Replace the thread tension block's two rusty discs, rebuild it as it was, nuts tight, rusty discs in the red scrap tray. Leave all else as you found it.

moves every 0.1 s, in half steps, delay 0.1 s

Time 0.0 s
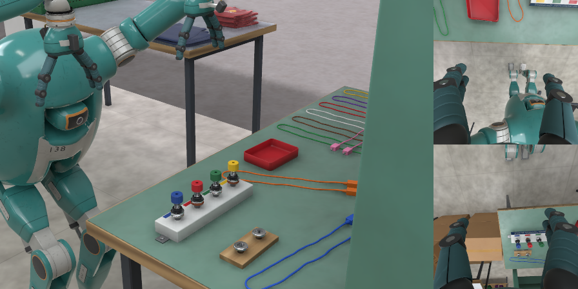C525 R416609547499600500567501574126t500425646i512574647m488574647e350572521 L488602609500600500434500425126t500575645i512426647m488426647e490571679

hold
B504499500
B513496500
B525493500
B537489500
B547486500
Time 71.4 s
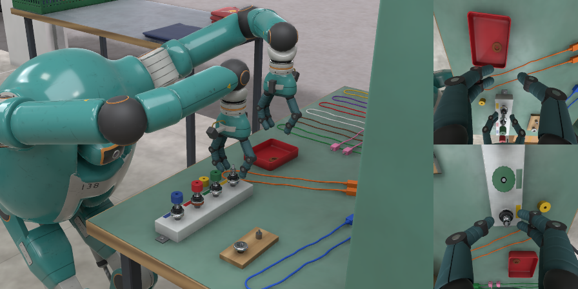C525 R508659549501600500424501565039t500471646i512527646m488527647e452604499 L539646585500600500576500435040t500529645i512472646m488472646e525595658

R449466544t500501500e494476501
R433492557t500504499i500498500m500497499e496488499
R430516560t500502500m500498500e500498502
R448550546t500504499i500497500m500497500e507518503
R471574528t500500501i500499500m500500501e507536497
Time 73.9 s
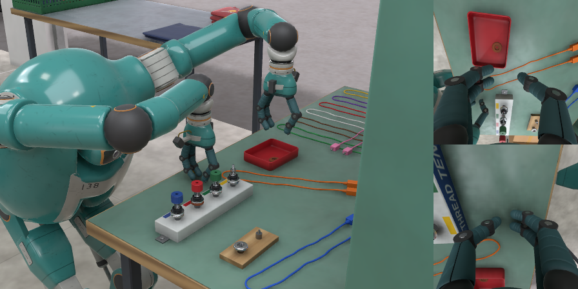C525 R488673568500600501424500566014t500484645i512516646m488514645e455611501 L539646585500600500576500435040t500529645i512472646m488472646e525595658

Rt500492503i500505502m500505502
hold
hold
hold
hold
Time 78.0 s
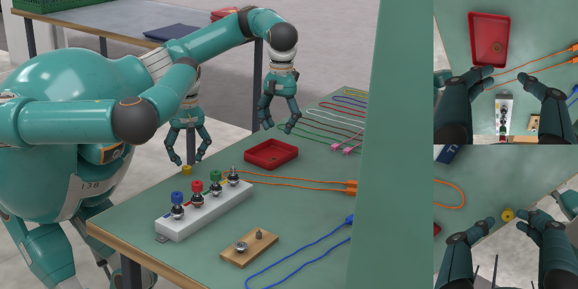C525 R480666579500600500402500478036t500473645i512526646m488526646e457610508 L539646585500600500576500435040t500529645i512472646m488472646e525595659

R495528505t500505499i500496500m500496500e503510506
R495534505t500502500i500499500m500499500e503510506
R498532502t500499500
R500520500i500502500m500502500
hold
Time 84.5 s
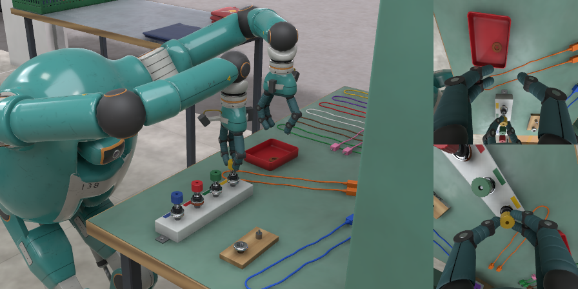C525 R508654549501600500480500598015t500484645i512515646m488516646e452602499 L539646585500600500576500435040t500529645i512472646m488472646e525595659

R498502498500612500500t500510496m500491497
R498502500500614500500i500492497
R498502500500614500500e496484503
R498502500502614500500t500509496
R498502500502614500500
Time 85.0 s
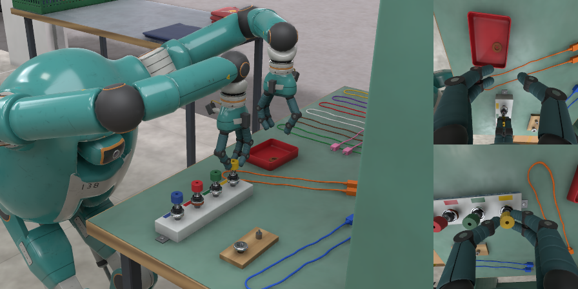C525 R508654549500600500575500566015t500484645i512516646m488516646e451599500 L539646585500600500576500435040t500529645i512472646m488472646e525595658

R498502500500612502500e497484505
R500502502500612502500t500511496i500491497m500490497
R500502502500612500500t500512495i500490496m500489496
R500502502502612500500e497484505
R500502502502612500500
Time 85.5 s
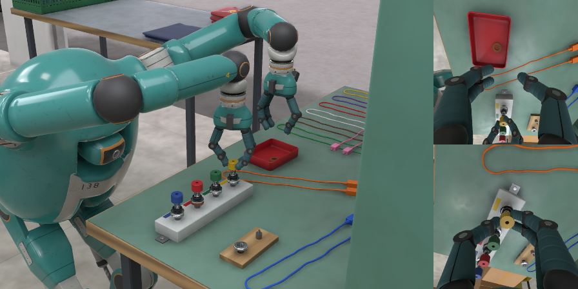C525 R508654549500600499598500478015t500484645i512516646m488516646e451595501 L539646585500600500576500435040t500529645i512472646m488472646e525595658

R502502502500612502500e493480507
R502502500500612502500t500513495i500489496m500489496
R502502500500614500500
R502502500502614500500t500510496i500492497m500492497e496478509
R502502500502612500500t500503499i500497499m500497499
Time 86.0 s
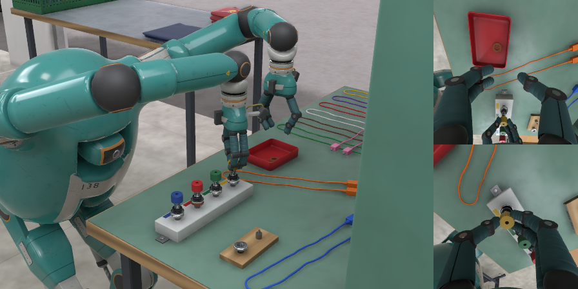C525 R508654550500600500520500402015t500484645i512515646m488516646e450590503 L539646585500600500576500435040t500529645i512472646m488472646e525595658

R502502500500604500500t500499500i500501500m500501500
R502502500500566500500t500498500i500502500m500502500
R500502500500524500500t500497500i500504500m500503500
Rt500496500i500504500m500504500
Ri500504500
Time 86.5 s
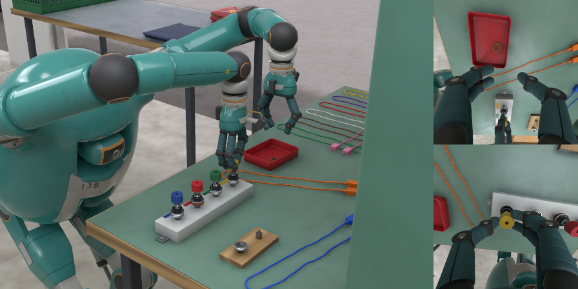C525 R508654549500600500451500413019t500481645i512517646m488518646e449586505 L539646585500600500576500435040t500529645i512472646m488472646e525595658

Rm500503500
R500500500500492500500t500498500i500503500
R500500500500454500500i500502501
R498500500500414500500m500501501e503512493
R498498500500396500500t500499501i500501501
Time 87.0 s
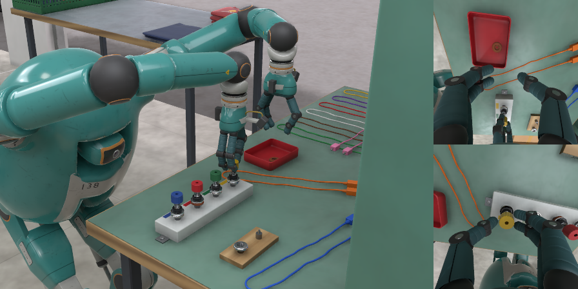C525 R508655549500600500457500410027t500478645i512521646m488522646e449588504 L539646585500600500576500435040t500529645i512472646m488472646e525595659

R498498500500390500500
R498500500500390498500e504518491
R498500498500390498500
R498500498500390500500
R500500498498390500500e506516497
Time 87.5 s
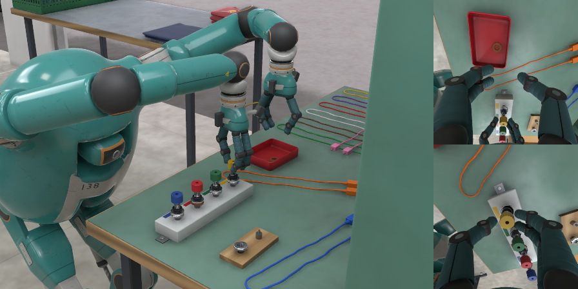C525 R508654550500600500559500419029t500476646i512523647m488523647e450592501 L539646585500600500576500435040t500529645i512472646m488472646e525595658

R500500498498390500500
R500498498500390500500
R500500498500390500500e501514494
R500500498500390500500
R500500498500390500500
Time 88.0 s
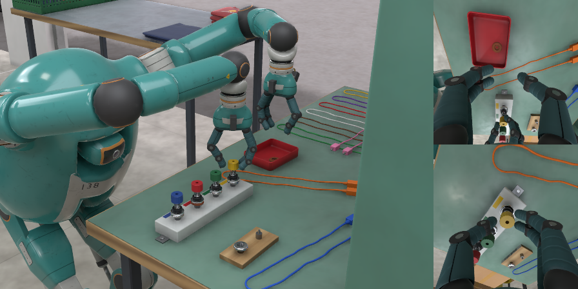C525 R508654549500600500600500499029t500476646i512523647m488523647e451597500 L539646585500600500576500435040t500529645i512472646m488472646e525595659

R502500498500390500500e501514496
R502500498498392498500
R502500500498390498500e502508500
R502500500500390500500
R502498500500390500500
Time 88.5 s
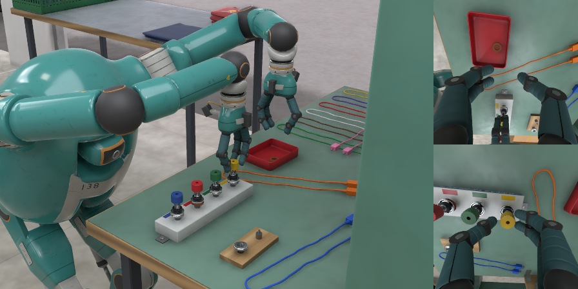C525 R508654549500600500553500585029t500476646i512523647m488523647e452600499 L539646585500600500576500435040t500529645i512472646m488472646e525595659

R502500500500390500500e505508503
R502500500498390500500
R502500502498390498500
R502500502500390500500e502508502
R502500502500390500500
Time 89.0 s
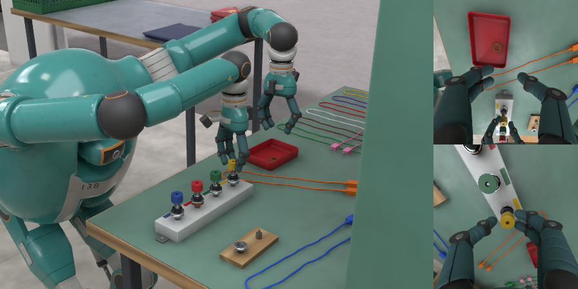C525 R508654549500600500446500584029t500476646i512523647m488523647e453604499 L539646585500600500576500435040t500529645i512472646m488472646e525595658

R502500502500390500500
R500500502500390500500e500506500
R500498502500390498500t500505500i500496500m500495500
R498498502498390498500t500506500i500495500m500494500
R498502502498398500500t500506500i500495500m500494500
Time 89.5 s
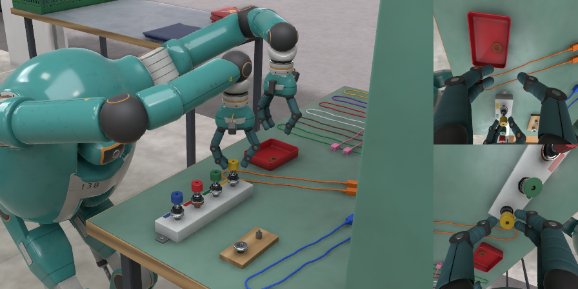C525 R509654549500600500400500498028t500477646i512522647m488522647e453605500 L539646585500600500576500435040t500529645i512472646m488472646e525595659

R500502502500434500500t500502500i500499500m500498500
Rt500506498i500496499m500496499
Rt500511495i500492497m500491496
Rt500514494i500490496m500488495
R500500498500508500500t500512495i500492497m500489496
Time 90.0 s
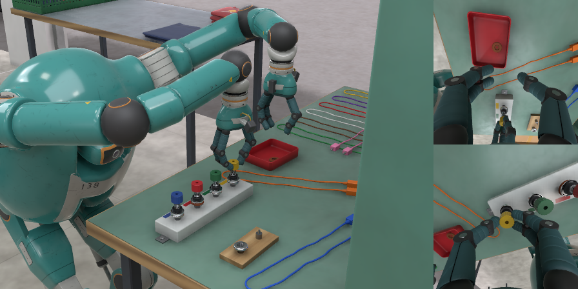C525 R509654549500600500413500450017t500483645i512517646m488518647e454607500 L539646585500600500576500435040t500529645i512472646m488472646e525595659

R500498498500546500500t500509497i500495499m500492498e498490498
R500498498500586500500t500510497i500495499m500491498
R500500498500606500500t500510496m500491497
R499500496500610500500t500511496i500493498m500490497e498490498 Le498500500
R499500496500610500500
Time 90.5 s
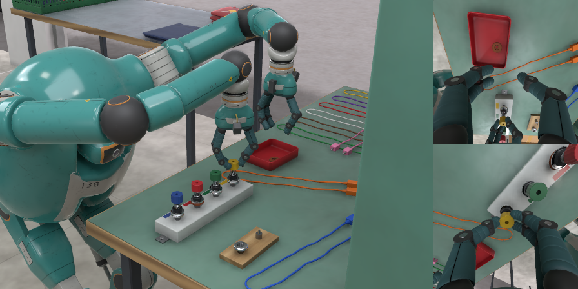C525 R509654549500600500400500491016t500483645i512516646m488517647e453606500 L539646585500600500576500435040t500529645i512472646m488472646e524594659

R499500496500610500500
R499500496502612500500t500510496i500495498e498486498
R500500498502610500500t500509497m500491497
R498500498500612500500t500508497i500496498m500492497
R498500498500612502500t500507497
